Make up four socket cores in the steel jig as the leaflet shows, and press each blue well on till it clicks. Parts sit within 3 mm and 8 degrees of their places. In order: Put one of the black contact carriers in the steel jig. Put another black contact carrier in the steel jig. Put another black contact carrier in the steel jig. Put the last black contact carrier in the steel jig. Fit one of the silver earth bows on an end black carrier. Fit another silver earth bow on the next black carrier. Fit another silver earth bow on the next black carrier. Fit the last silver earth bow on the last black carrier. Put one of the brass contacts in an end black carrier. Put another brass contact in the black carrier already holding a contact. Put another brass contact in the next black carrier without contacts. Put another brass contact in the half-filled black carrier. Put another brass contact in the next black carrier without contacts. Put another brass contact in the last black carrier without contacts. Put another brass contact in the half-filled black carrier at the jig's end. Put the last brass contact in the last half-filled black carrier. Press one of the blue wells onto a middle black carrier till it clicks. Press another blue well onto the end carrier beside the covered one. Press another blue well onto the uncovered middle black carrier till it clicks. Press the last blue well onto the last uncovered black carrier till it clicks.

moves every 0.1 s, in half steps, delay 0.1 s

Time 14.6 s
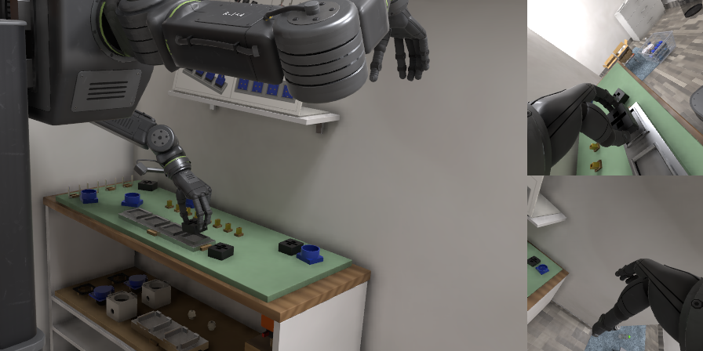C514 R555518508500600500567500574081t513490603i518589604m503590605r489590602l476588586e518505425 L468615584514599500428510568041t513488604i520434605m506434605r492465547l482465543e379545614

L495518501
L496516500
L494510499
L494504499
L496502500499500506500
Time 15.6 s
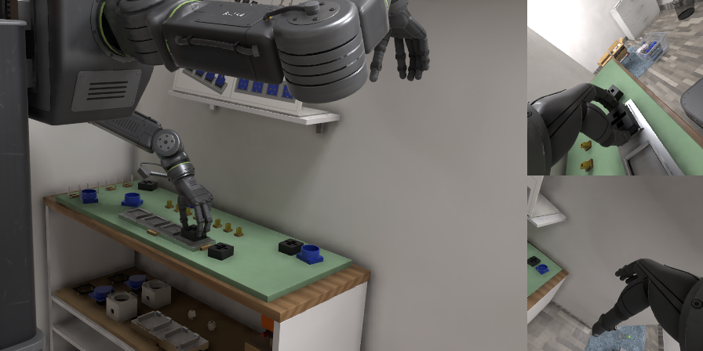C514 R555518508500600500567500574081t513490603i518589604m503590605r489590602l476588586e518505425 L468619585505600499428504569041t513488604i520434605m506434605r492465547l482465543e383546613

L498506499
hold
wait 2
Lt500488499i500506500m499506499r500499499
Lt500496500i500502500m500502500r500499500
Lt500501500i500499500m500499500r500501500
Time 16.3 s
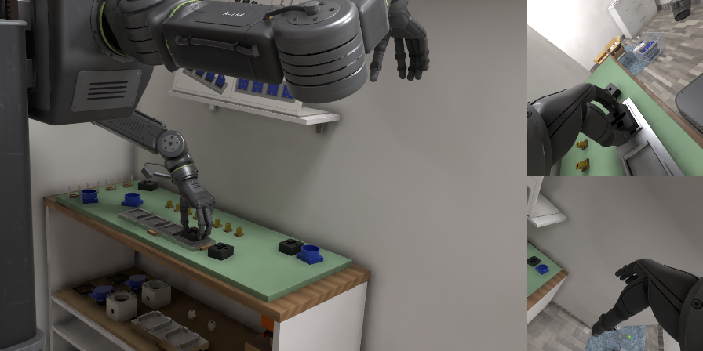C514 R555518508500600500567500574081t513490603i518589604m503590605r489590602l476588586e518505425 L468620585501600499428501569041t513488604i520434605m506434605r492465547l482465543e385547613

Lt500501500r500501500
Lt500502500i500498500m500498500
Lt500502500i500497500m500498500
Lt500505500i500495500m500495500r500500501l500500501
Lt500504500r500502502
Lr500501505l500501503
Ll501502505
L497498501r500500503
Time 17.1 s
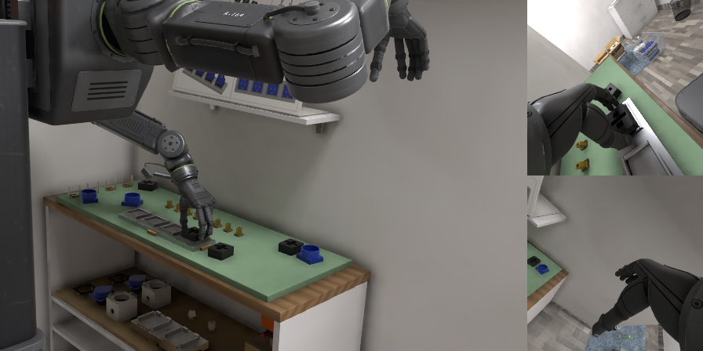C514 R555518508500600500567500574081t513490603i518589604m503590605r489590602l476588586e518505425 L468620585501600499428501569054t513494604i520428605m506428605r492467549l482465544e385547613

Lr500500502l500500502
L497494501r500500502l500500501
L498482499l500500501
L499468497500498500500t500497500i500503500m500503500r500500502l500501502
L512464488500494500500t500495500i500502500m500502500
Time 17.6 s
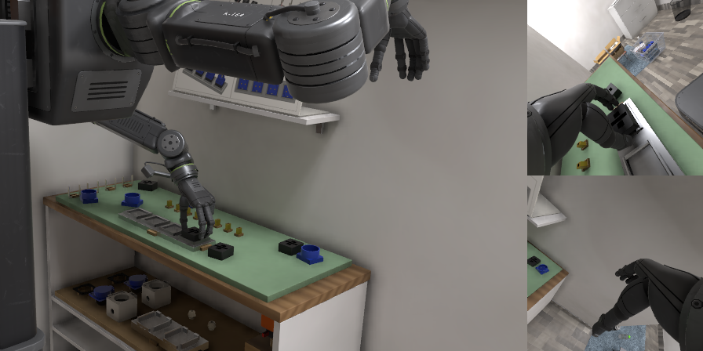C514 R555518508500600500567500574081t513490603i518589604m503590605r489590602l476588586e518505425 L468619585501600499428501569054t513494604i520427605m506427605r492466554l482467548e385546613

L526466476500490500500t500490500i500504500m500504500r500499500l501500500
L546476457499484502500t500498500i500501500m500501500r500500501l500500501
L560484445499482502500t500501500
L565494441500480500500l500500501
L561502443502478501500
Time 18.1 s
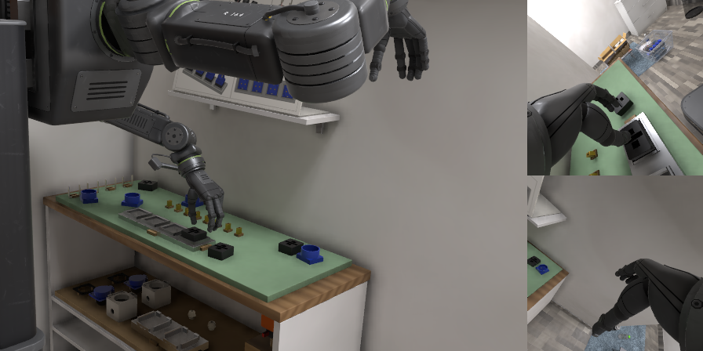C514 R554518508500600500567500574081t513490603i518589604m503590605r489590602l476588586e518505425 L473613580501600499423501564045t513488604i520431605m506431605r492466555l482467550e389547613

L545510454503480499500
L530514469501482498500
L515516483
L505514491
L499508497500498500500
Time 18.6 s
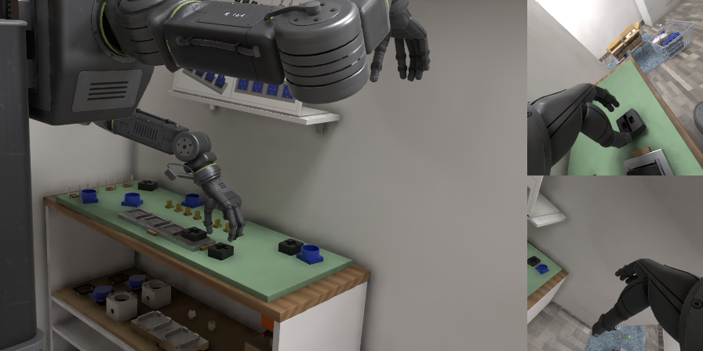C514 R555518508500600500567500574081t513490603i518589604m503590605r489590602l476588586e518505425 L484615570500600500415500552047t513491604i520430605m506430605r492466556l482467550e397552607

hold
hold
hold
L497512501500502500500
L499526502
L499534502500502500500
